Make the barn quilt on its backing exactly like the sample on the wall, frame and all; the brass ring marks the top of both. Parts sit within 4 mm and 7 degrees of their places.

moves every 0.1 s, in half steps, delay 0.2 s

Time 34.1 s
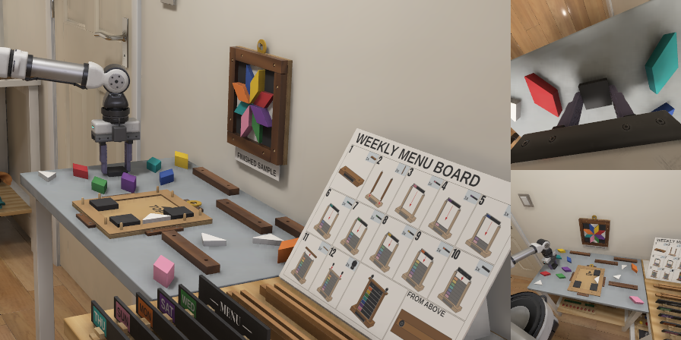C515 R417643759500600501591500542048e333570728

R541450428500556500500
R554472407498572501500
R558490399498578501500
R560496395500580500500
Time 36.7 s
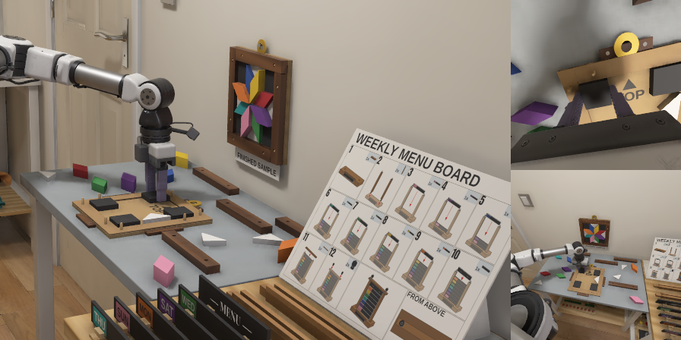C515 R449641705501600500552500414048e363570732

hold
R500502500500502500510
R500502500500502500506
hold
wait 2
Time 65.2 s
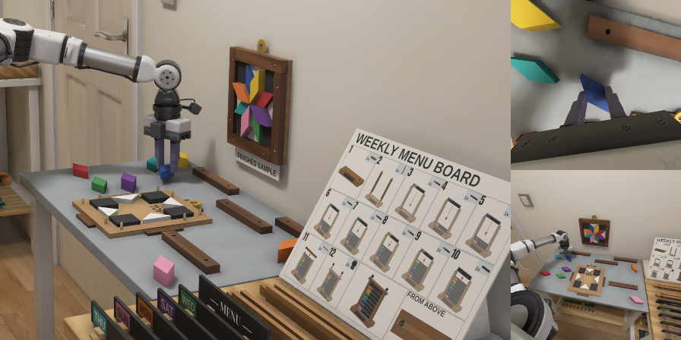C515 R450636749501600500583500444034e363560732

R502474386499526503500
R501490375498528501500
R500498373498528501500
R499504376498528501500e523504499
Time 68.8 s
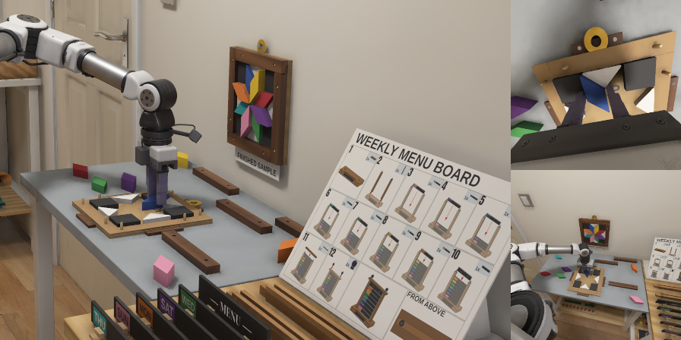C515 R451639694500600501552501415040e372558730

R498466516500496500508
R493456548500486500500
R488460580499476498500
R485476604498470501500
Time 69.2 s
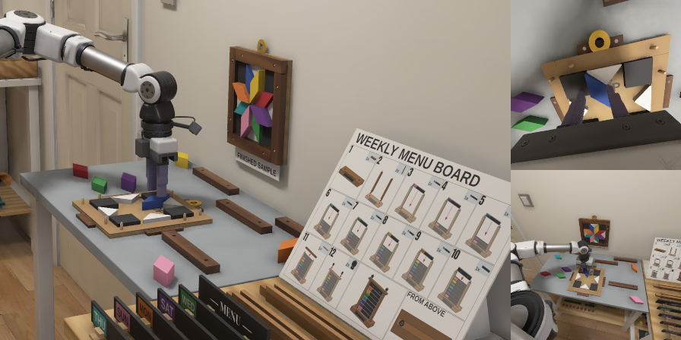C515 R451635695500600501553501415040e371556730

R483492616498466501500
R483500619500466500500
R483500619502464499500
R485500618502464499500
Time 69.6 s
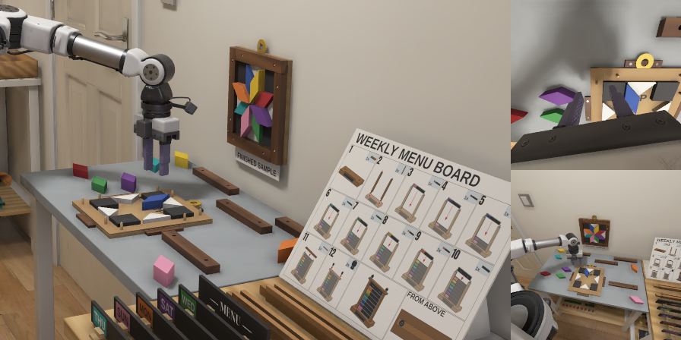C515 R447630720500600500572500431048e360553731

R485500618500464500500
R483500619500466500500
R485502618502466499500
R485506615503466501500
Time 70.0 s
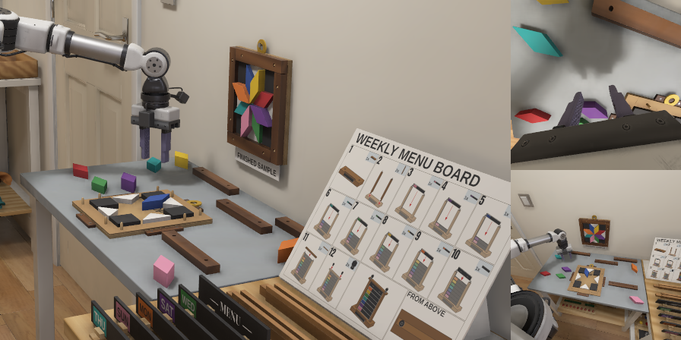C515 R443630746500600500588500453048e356554731

R486512605501468502500
R487518585500474500500
R492524560502482499500
R498524533
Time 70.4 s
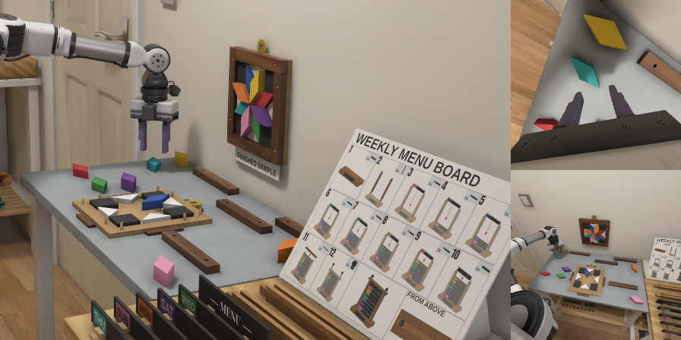C515 R440631767500600500597500474048e359558732

R501518512503498501500
R501510502
hold
hold
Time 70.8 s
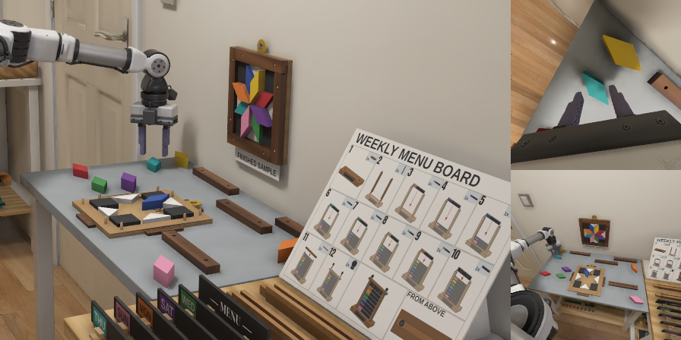C515 R439635776500600500598500482048e362561732

R499512498500498500500
R499524498
R500526500
R500520500500500500480
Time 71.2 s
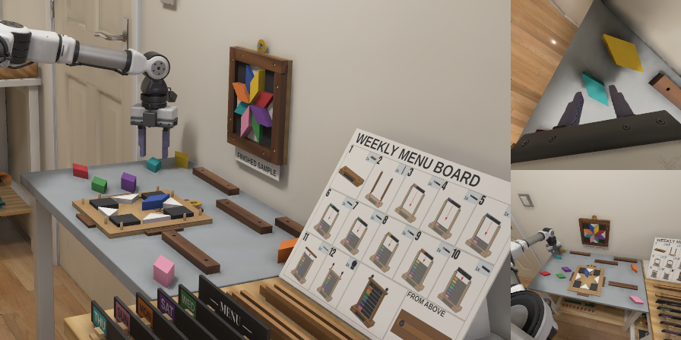C515 R439637776500600501598500483048e362562732

R500510500
R500504500
hold
hold
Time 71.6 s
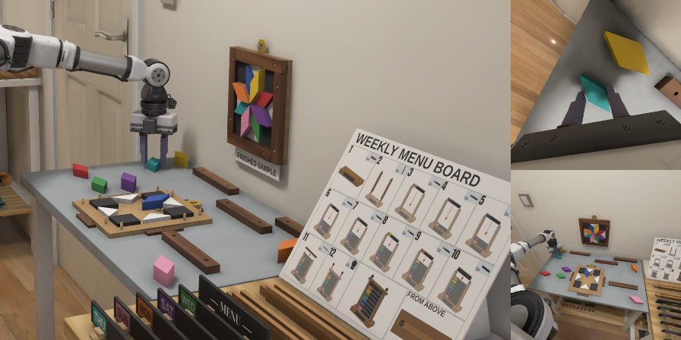C515 R439641776500600500599500483039e362564732

hold
R500498500500500500493
R500484500
R499466496
R499446469500492500500
R497436437500484500500
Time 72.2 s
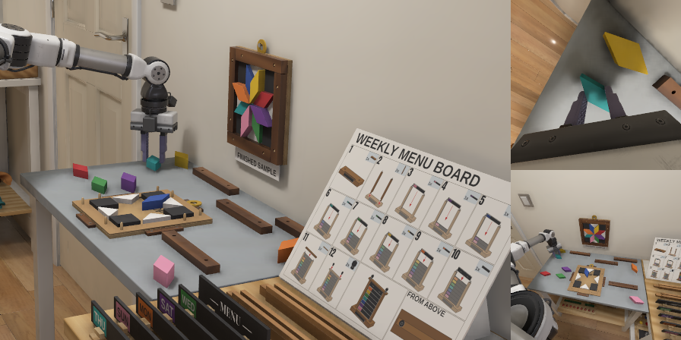C515 R439639776500600501599500483034e362563732

R495452405497478499500
R495476383497472499500
R494494375498470501500
R492498371498468501500e471482495
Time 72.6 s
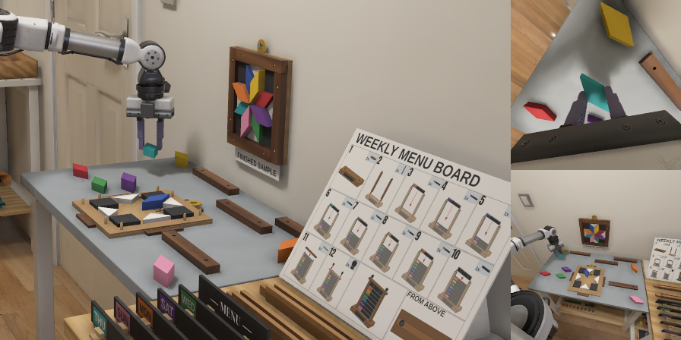C515 R438628760501600501600499496034e355555731

R492500371497468499500
R494500372497470499500
R494500372498468501500
R493500370498468501500
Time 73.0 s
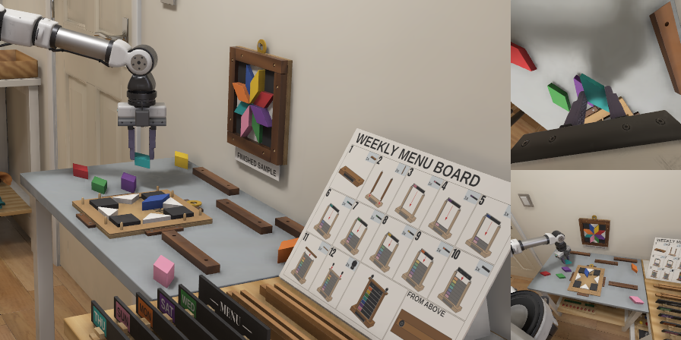C515 R436627733500600501598499519034e348550730

R493504373498470501500
R493508377497470499500
R495520398497474499500
R495530424500482500500
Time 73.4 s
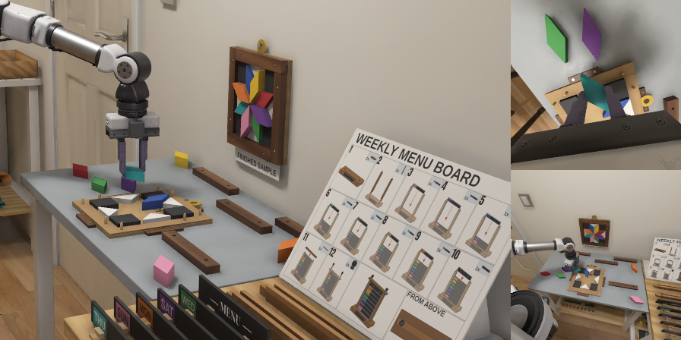C515 R435628705500600501591500542034e351546730

R497532456500490500500
R501526483
R501516497
hold
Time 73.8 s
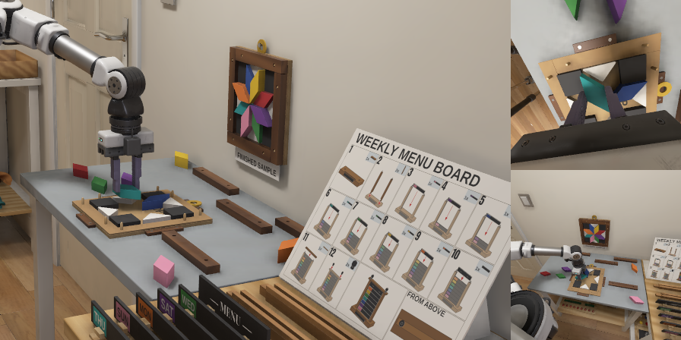C515 R434634691500600501585499552034e358547730

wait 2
R498500501
hold
R498504501
R498508501
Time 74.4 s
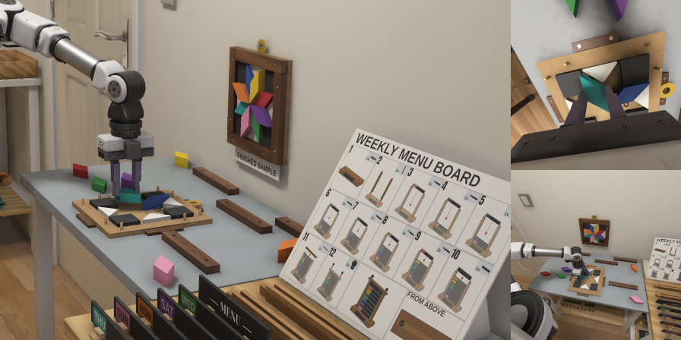C515 R434635691500600500585500552034e358548730

R500512500
R499512503
R498510504500502500500
R497510502
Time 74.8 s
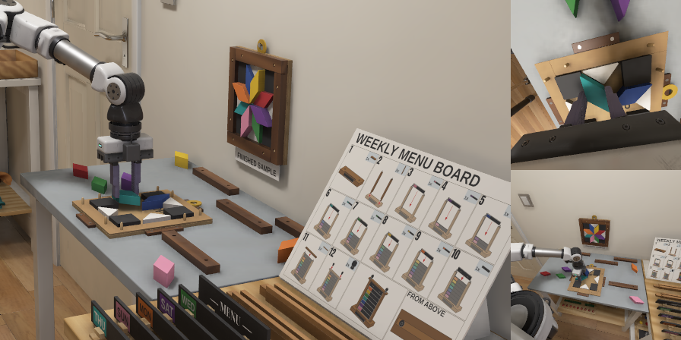C515 R434637691500600500585500552034e358549730

R498510501
R500506500
hold
hold
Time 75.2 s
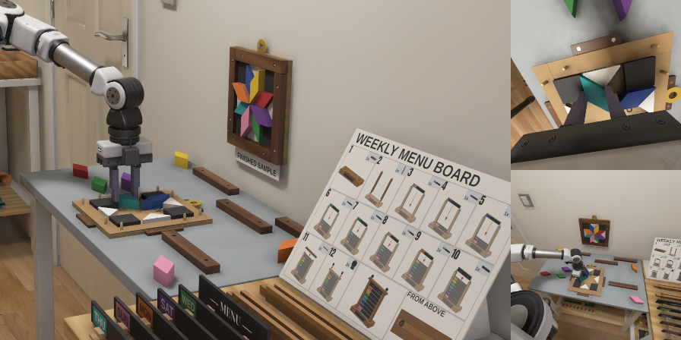C515 R434639692500600500586500551034e358550731

R500502500500500500510
R500502500500500500506
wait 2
R500498500
R500484500
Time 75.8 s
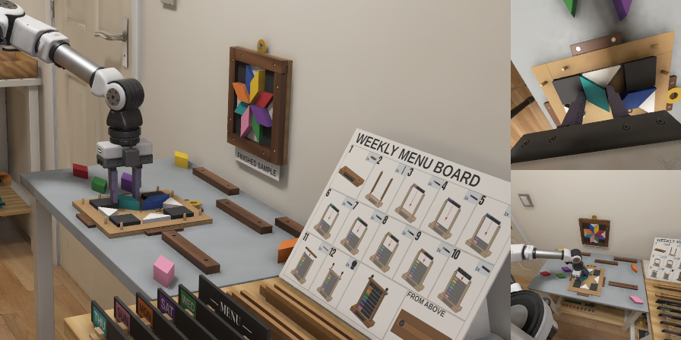C515 R434639692500600501586500551041e358550731

R496468505500500500508
R480458532500504500500
R462458566500510500500
R447470590500512500500e405488486
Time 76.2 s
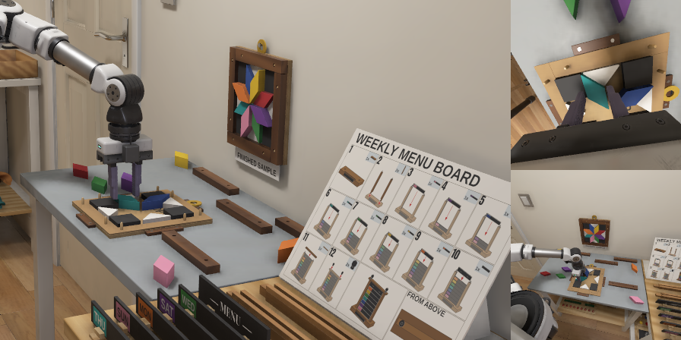C515 R433636692500600501586499551040e357548730

R440488602500514500500
R438498606500514500500
R436500607500514500500
R436502607500514500500
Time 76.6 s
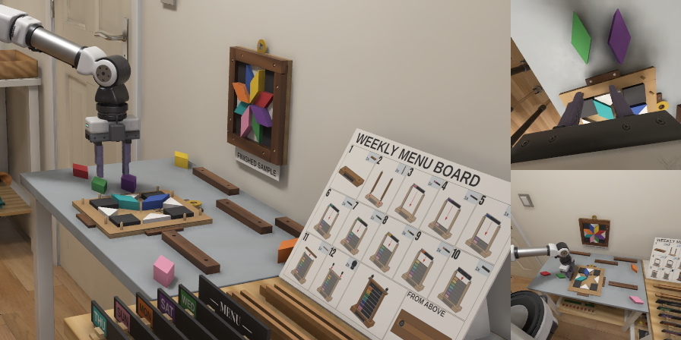C515 R423630710500600500590499544048e338545727

R436502607501514502500
R438504606501514502500
R440506602500514500500
R449514586500512500500
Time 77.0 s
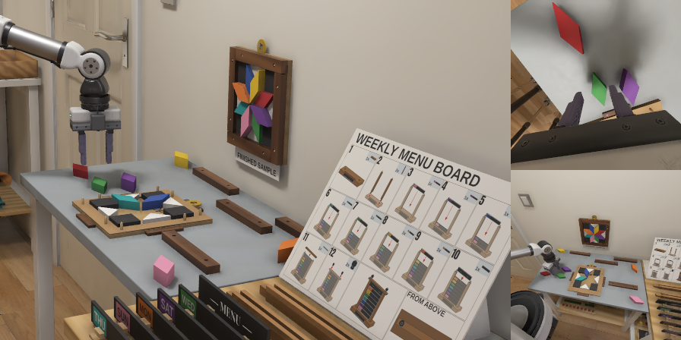C515 R410630730501600500594499535048e323546723

R459522565503510501500
R476526540503506501500
R489522519
R497512507
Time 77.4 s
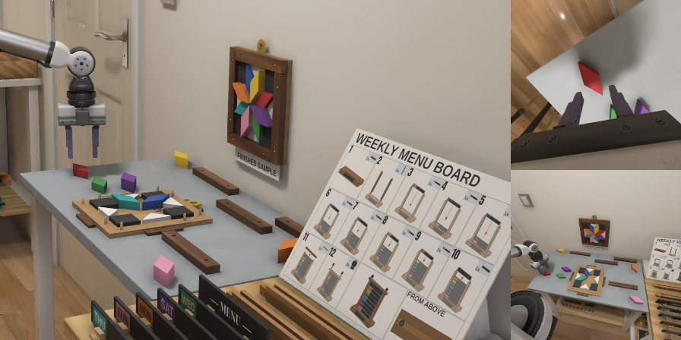C515 R397633752500600500597500525048e316549720

R500504500
hold
hold
R500512500
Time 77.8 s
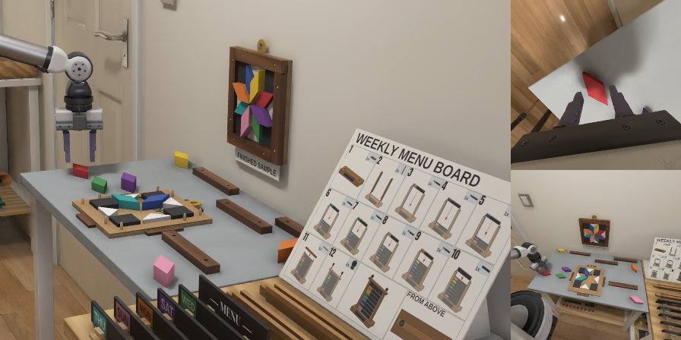C515 R396636755500600500597500524048e316551721

R501524497
R501526497
R500522500500500500480
R500512500
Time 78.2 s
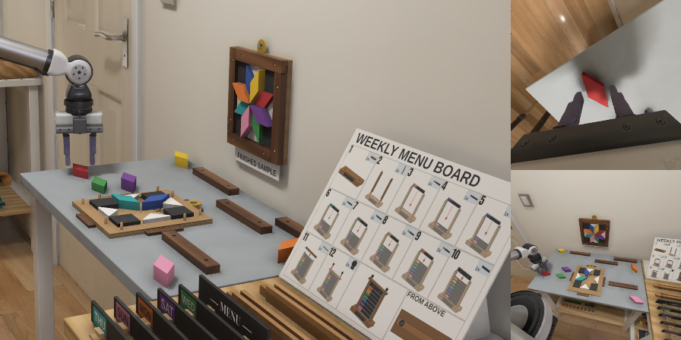C515 R396638754500600500597500524048e316552721

hold
R500500500
hold
hold
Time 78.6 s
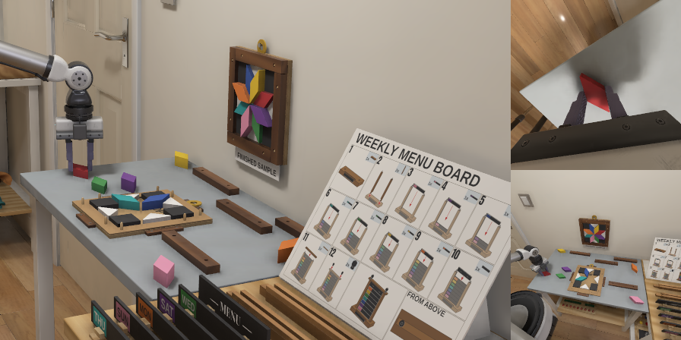C515 R396641754500600500597500524035e317554721

R500498500500500500493
R500484500
R502468496
R516450477500498500500
R533438456500496500500
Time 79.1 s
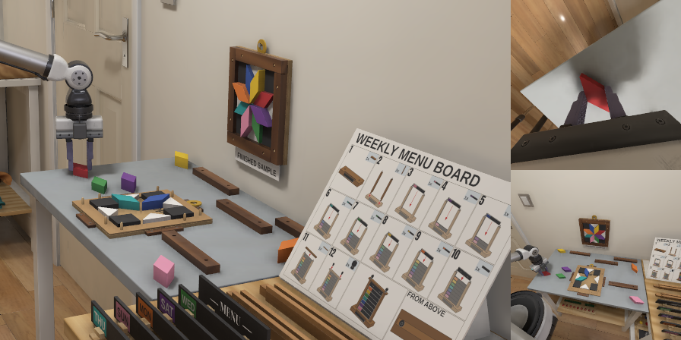C515 R396640754500600500597500524034e317553721

R551450433498492501500
R564472412498490501500
R571490405500490500500
R572498402500488500500
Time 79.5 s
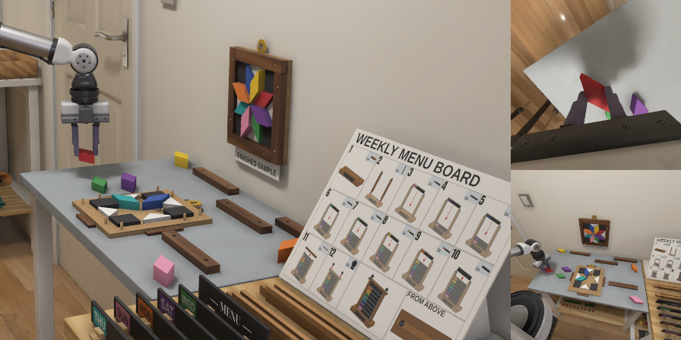C515 R403629745500600500596500528034e319546721

R572500402498488501500
R572500402499490498500e576500521
R572500402499490498500e583504520
R572500402500488500500e589504518
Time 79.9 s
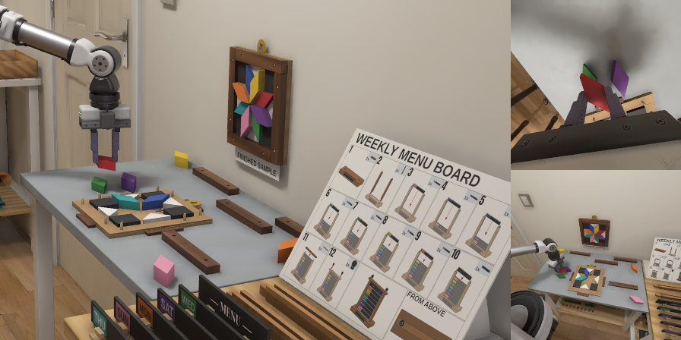C515 R418628724499600501593500536034e333543726

R572500402500488500500
R570500403500490500500
R570500406499490498500
R567504410497490499500
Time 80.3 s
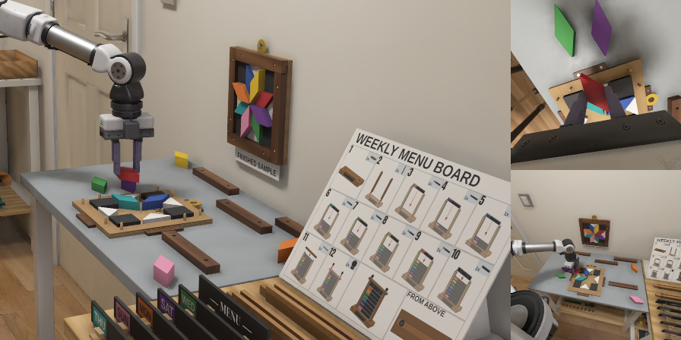C515 R434628703499600501590500544034e353544729

R558512421498490501500
R543520438500492500500
R526522464
R512520485
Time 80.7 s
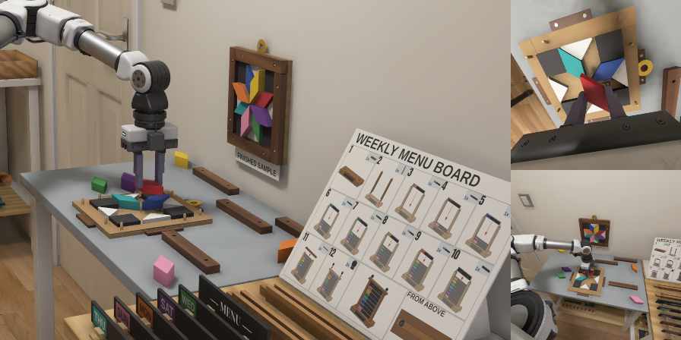C515 R447628685499600500587501549034e375545728

R504512495
hold
hold
hold
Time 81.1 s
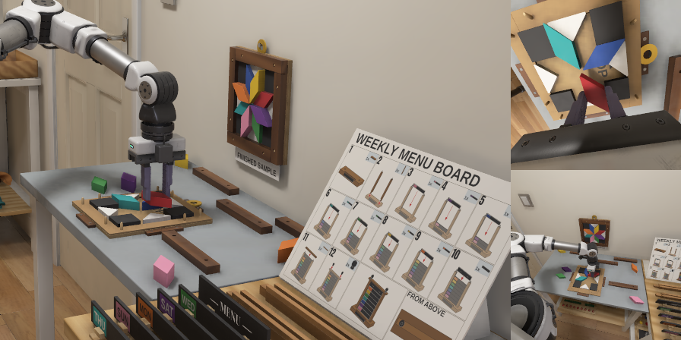C515 R452633678499600500586500552034e382548727

hold
R498500501500498500500
R498504501
R500508500500498500500
R500510500
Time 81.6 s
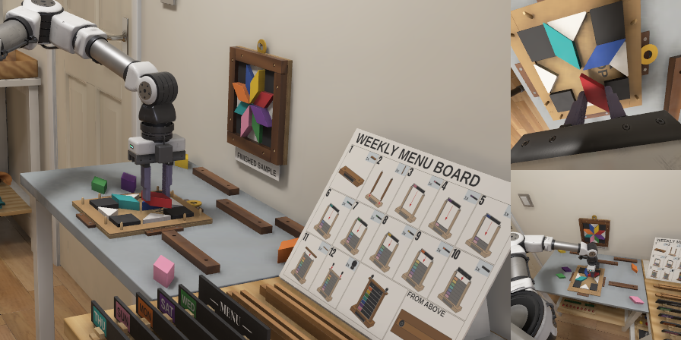C515 R452633678500600500585500552034e382548727

R500512500
R500512500
R500510500
R500510500
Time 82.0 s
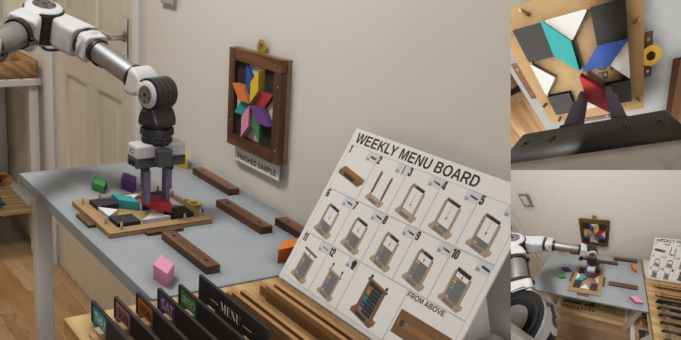C515 R452635678500600500585500553034e382549727

R502512499
R503512498
R503510498
R502510499
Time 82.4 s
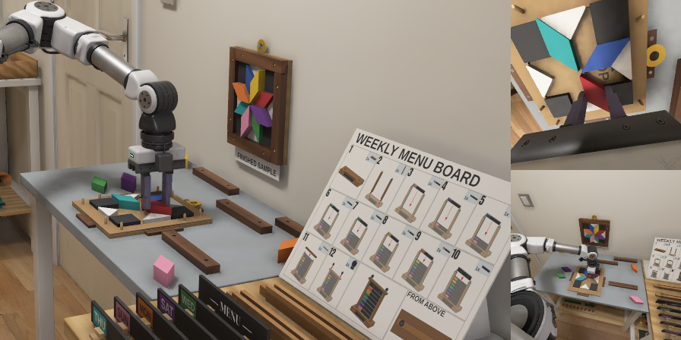C515 R453638678499600500585500553034e383550727

hold
R500502500
hold
hold
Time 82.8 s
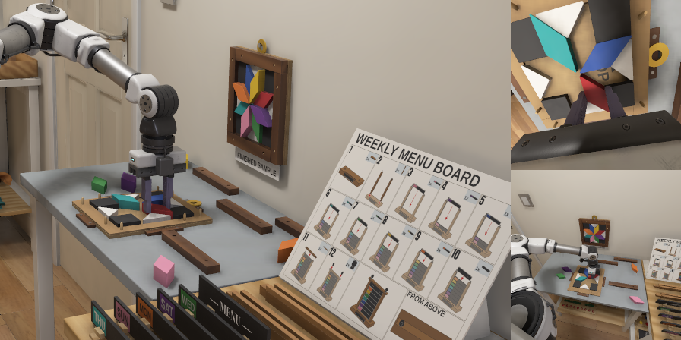C515 R453640678500600500585500553034e384551727

R500502500500498500510
R500502500500498500506
R500502500500500500500
hold
R500492500
R500476500
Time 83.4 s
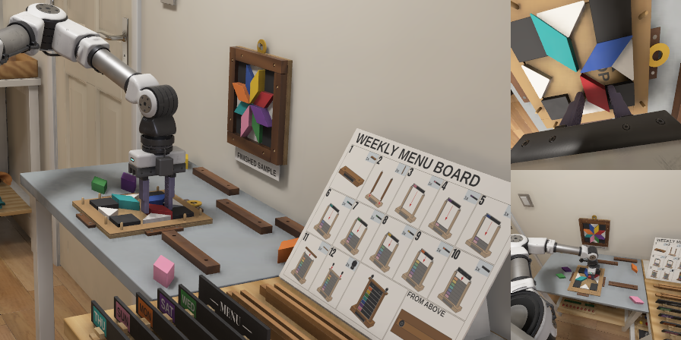C515 R453640678500600500585500553043e384551727

R485462517500506500508
R460454548500514500500
R438462577500522500500
R427480593500528500500
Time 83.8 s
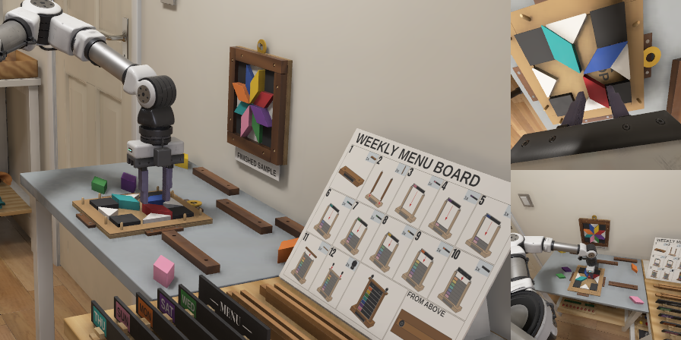C515 R450634681500600500586500550040e381548727

R422494600500530500500
R420500601500530500500
R419502599500530500500
R419504599501530502500
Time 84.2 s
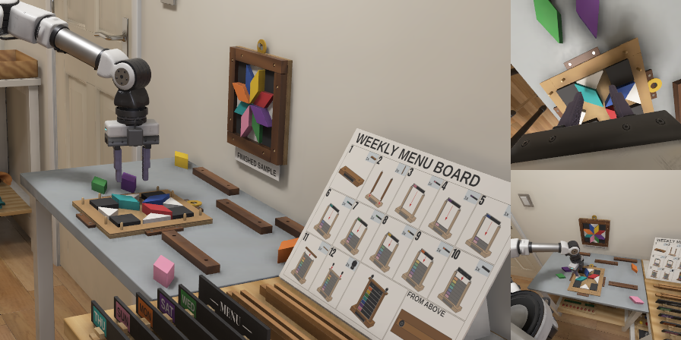C515 R436630698500600500594500534048e356544729

R428510591501528502500
R440518576500524500500
R457524555500516500500
R477526530501508502500
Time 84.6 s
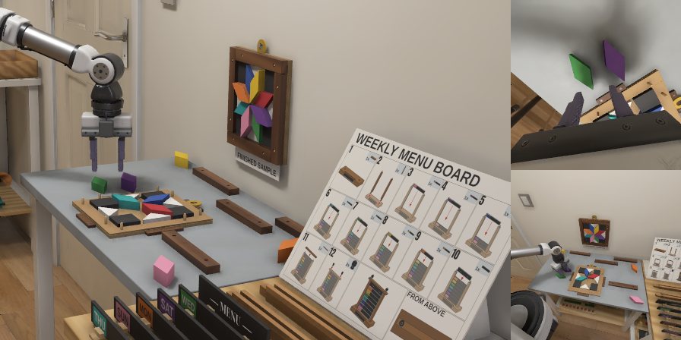C515 R418631721500600500599500511048e334544726

R492520510501504502500
hold
R500502500
hold
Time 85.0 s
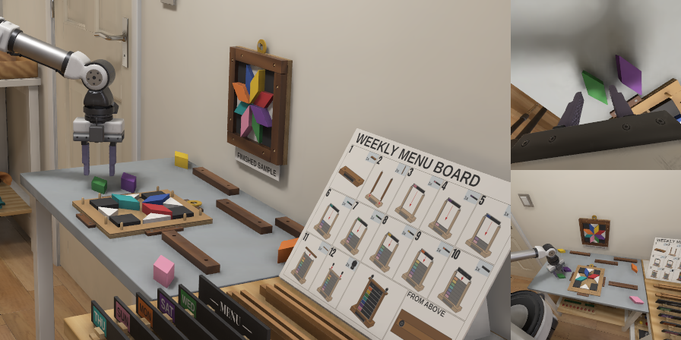C515 R413636727500600500600500504048e328547725

hold
R500512500
R500524500
R500526500
R500520500500500500480
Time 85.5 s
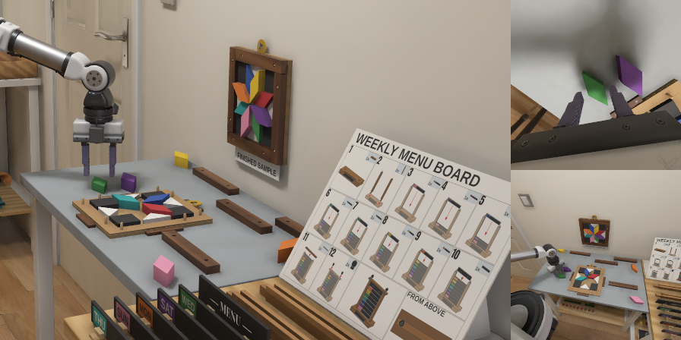C515 R413637727500600500600500504048e328548725

R500512500
hold
hold
hold
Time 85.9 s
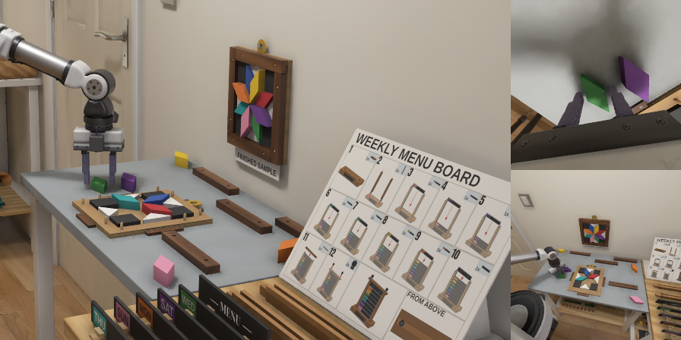C515 R413641727500600500600500504048e329550726

hold
R500496500
R500484500500500500493
R502466496500502500500e492488496
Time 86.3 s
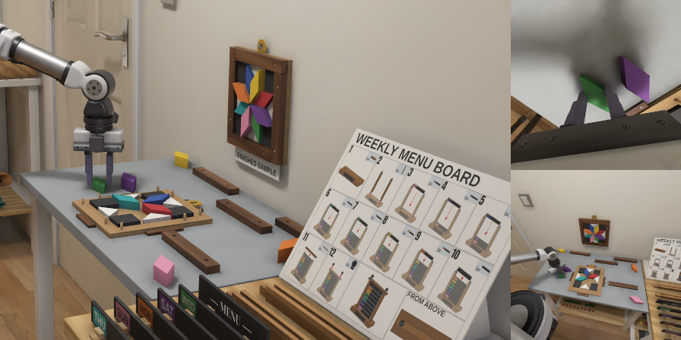C515 R413641727500600500600500504034e329550726

R513446472500516500500
R526438445500534500500
R539454414500550500500
R548476394500562500500
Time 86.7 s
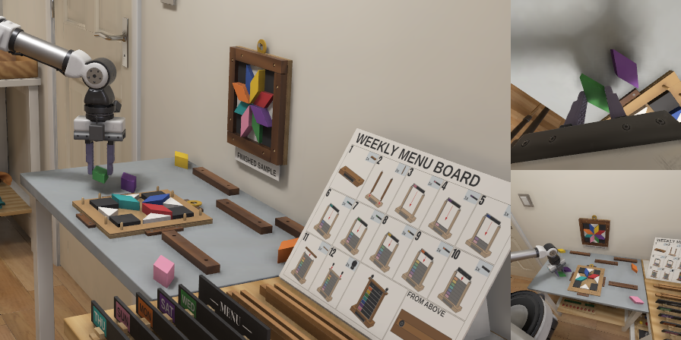C515 R414634725500600500600500500034e329547725

R552492387500568500500
R554498385500568500500
R551502385498568501500
R550508390498566501500
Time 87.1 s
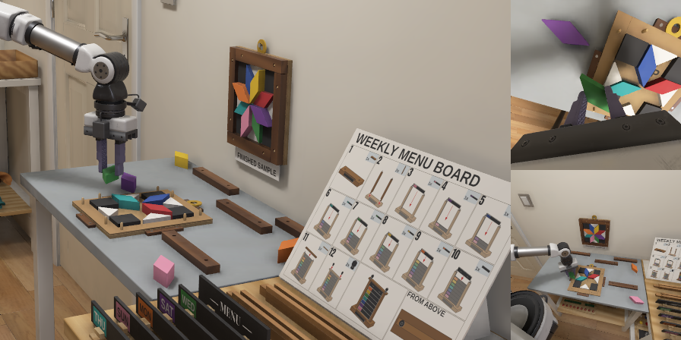C515 R426628700500600501587500451034e341544728

R542518408500554500500
R531528431499540498500
R516530463499522498500
R505528489
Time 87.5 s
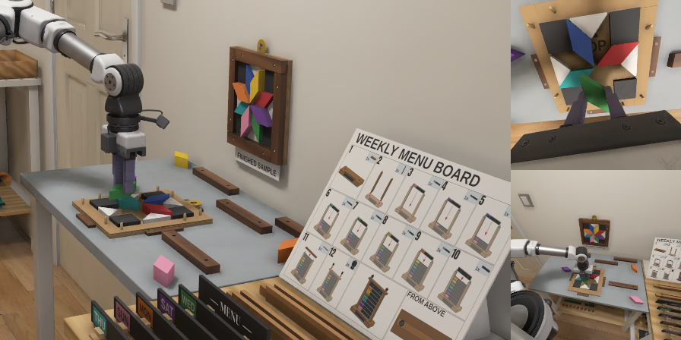C515 R436630678500600501557501418034e364546730

R500516500
hold
hold
R500500500
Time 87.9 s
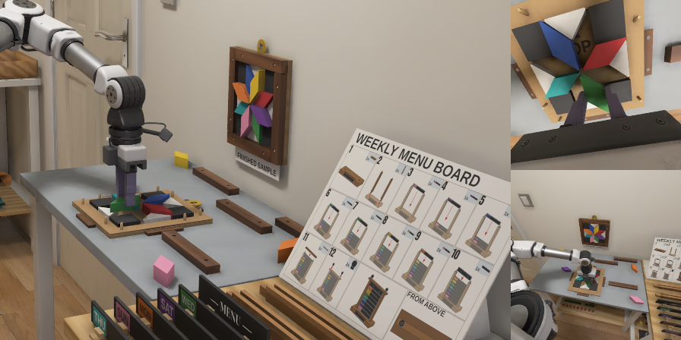C515 R437635675500600501552500415034e370549730

hold
R501502502
R501506502
R501510502
R500512500
R500512500
R499510498
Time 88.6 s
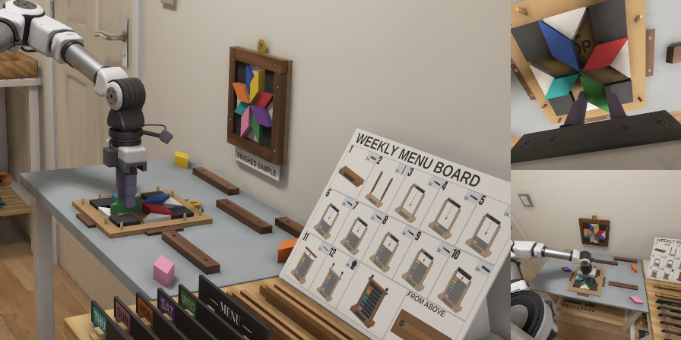C515 R437636676500600501552500415034e370550730

R498510497
R498510497
R499508498
R500504500
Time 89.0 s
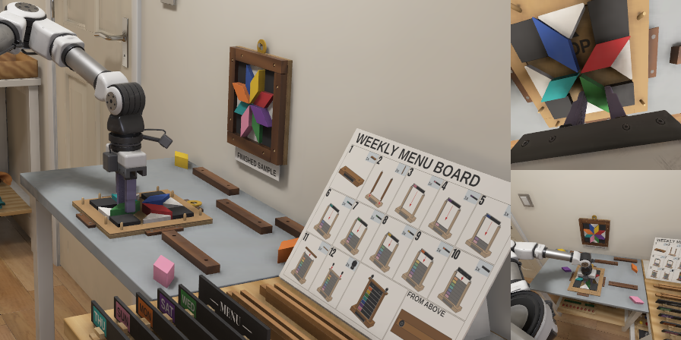C515 R437639675500600501552500415034e371551730

hold
hold
R500500500
hold
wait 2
